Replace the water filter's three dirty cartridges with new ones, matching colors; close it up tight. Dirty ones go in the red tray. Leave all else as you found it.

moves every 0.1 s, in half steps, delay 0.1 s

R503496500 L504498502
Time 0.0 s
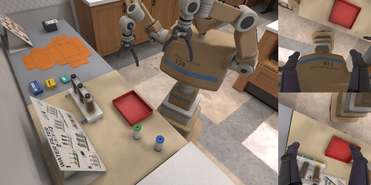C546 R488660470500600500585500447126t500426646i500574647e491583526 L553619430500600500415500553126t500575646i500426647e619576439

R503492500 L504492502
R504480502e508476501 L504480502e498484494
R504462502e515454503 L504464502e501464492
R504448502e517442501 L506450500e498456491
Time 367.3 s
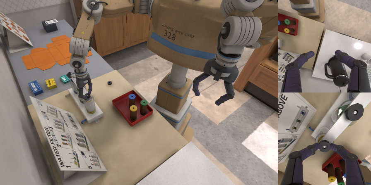C546 R436676408500600500549500587023t500480645i500519646e449582456 L563604344501600500583500444054t500535646i500465647e613533366

R503496503500608500500t500525489i500464482
R503496503500604500500t500524489i500465482
R503496503500606500500
R503496503500606500500t500523490i500466483e504506492
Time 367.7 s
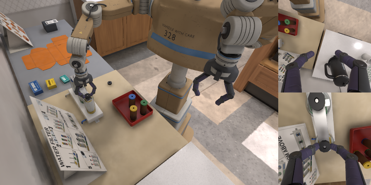C546 R436676408500600500597500525023t500480645i500520646e448586457 L563604344501600500583500444054t500535646i500465647e613533366

R503496503500606500500t500522490i500467483
R503496503500606500500i500467484e504496489
R503496503500606500500t500522491
R503496503500606500500e504498489
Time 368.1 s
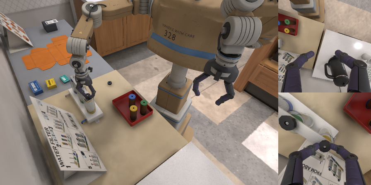C546 R436676408500600500585500448023t500480645i500520646e448586457 L563604344501600500583500444054t500535646i500465647e613533366

R503496503500604500500
R503496503500608500500e506502495
R503496503500606500500t500521491i500469485e506498492
R503496503500606500500i500470486
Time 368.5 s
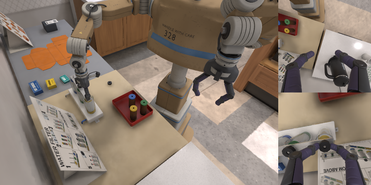C546 R436676408500600500522500402023t500480645i500520646e448585457 L563604344501600500583500444054t500535646i500465647e613533366

R503496503500604500500t500520492e505502490
R503496503500602500500e508496494
R503496503500592500500t500519492i500471487
R501496504500580500500e506500495
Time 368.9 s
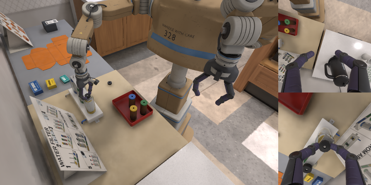C546 R436676408500600501456500410023t500480645i500520646e449585456 L563604344501600500583500444054t500535646i500465647e613533366

R501496504500558500500
R501496504500540500500
R503496503500522500500
hold
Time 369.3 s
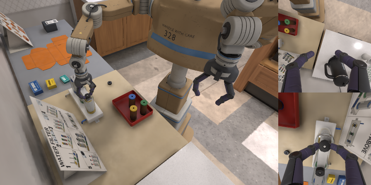C546 R436676408500600501426501433023t500480645i500520646e449586456 L563604344501600500583500444054t500535646i500465647e613533366

hold
Rt500515494i500478491
R503496503498500501500t500505499i500492498
Rt500499500i500501500
Rt500497500i500503500
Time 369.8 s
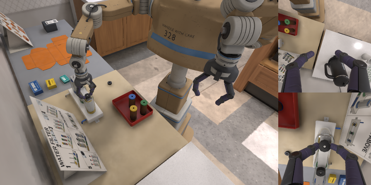C546 R436676408500600500426500433025t500479646i500520646e448586457 L563604344501600500583500444054t500535646i500465647e613533366

Rt500496500i500504500
hold
Rt500498500i500503500
Rt500498500
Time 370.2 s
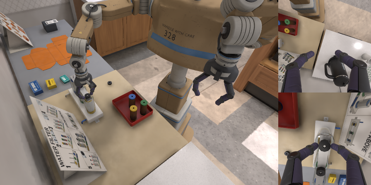C546 R435676408500600500425500433033t500475646i500524646e448586457 L563604344501600500583500444054t500535646i500465647e613533366

Rt500505500i500496500
Rt500504500
Rt500505500
Rt500501500i500499500
Rt500512496i500483494
Rt500523490i500467484
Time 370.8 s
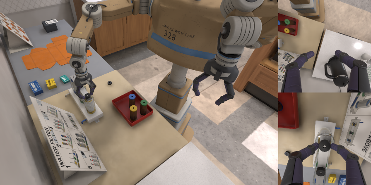C546 R436676408500600500425500433026t500479646i500521646e448586457 L563604344501600500583500444054t500535646i500465647e613533366

Rt500528486i500461478
Rt500526488i500464481
hold
R503496503500502500500t500525489i500465483
R503496503500514500500t500524489i500466483
R503496503500532500500
R503496503500546500500t500523490i500467484
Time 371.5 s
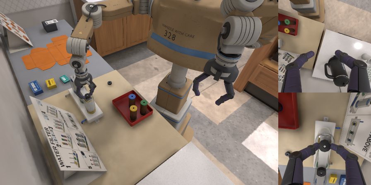C546 R436676408500600500423500436023t500480645i500520646e448586457 L563604344501600500583500444054t500535646i500465647e613533366

R503496503500550500500
R503496503500540500500
R503496503500522500500
hold
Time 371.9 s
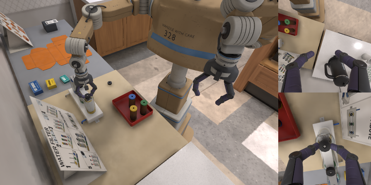C546 R436676408500600500406500465024t500480645i500520646e448588457 L563604344501600500583500444054t500535646i500465647e613533366

hold
R503496503500502500500t500517493i500475489
Rt500506498i500491497
R503496503500502500500t500499500i500501500
Rt500497500i500503500
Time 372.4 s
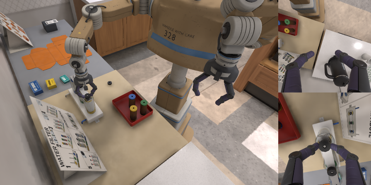C546 R436676408500600500406500465026t500479646i500522646e448588457 L563604344501600500583500444054t500535646i500465647e613533366

Rt500496500i500504500
hold
Rt500498500
Rt500498500
R504496502500476500500i500501500
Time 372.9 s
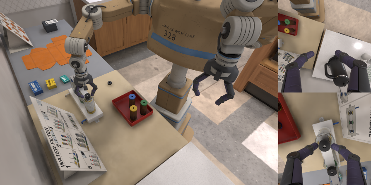C546 R436676409500600500406500465034t500475646i500525646e448588457 L563604344501600500583500444054t500535646i500465647e613533366

R504494502500432500500
R503492503500400500500t500499500i500501500e505478488
R503492503500390500500
R503492503498390501500
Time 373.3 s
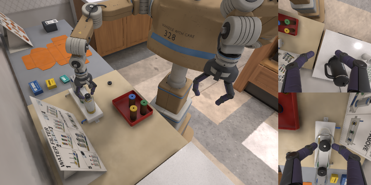C546 R436676408500600500437500422037t500473646i500526646e449584456 L563604344501600500583500444054t500535646i500465647e613533366

R503492503500388500500
R503492503500392500500
R504492502500390500500
R503492503500388500500
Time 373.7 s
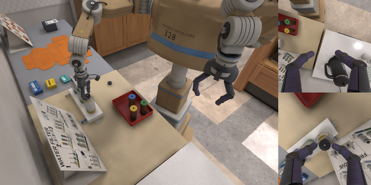C546 R436675408500600500516500401037t500473646i500526646e449580456 L563604344501600500583500444054t500535646i500465647e613533366

R503494503500390500500
R503492503500388500500e505498493
R503492503500390500500e503502495
R503494503498392501500e505502496
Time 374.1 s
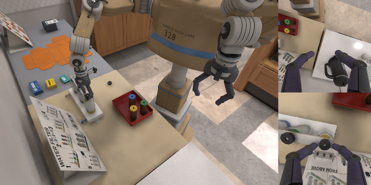C546 R436674408500600500579500438037t500473646i500526646e449578456 L563604344501600500583500444054t500535646i500465647e613533366

R504492502498392501500
R504486505500412500500e500496497
R504474505500456500500e498496501
R505474519501484502500
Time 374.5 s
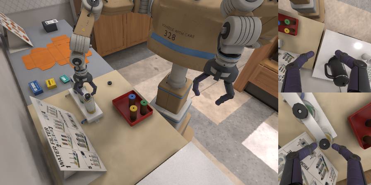C546 R436672409500600500600500508037t500473646i500526646e449577456 L563604344501600500583500444054t500535646i500465647e613533366

R512486542501486502500
R519504565500478500500
R524524587500470500500
R526536596500466500500
